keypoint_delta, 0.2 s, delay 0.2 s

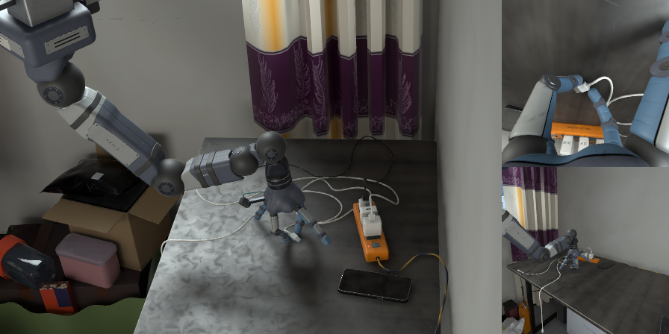R -32 1358 1556, 12 99 -9, 67 -2 74, 18, tips 0 -17 147, 114 0 129, 0 17 147, -114 0 129. Base. Camera 1373, -6 59 80, 100 10 0

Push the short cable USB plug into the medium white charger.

R500501500512501515488501488t500505500i499500501m500494498r501500501 B500500500
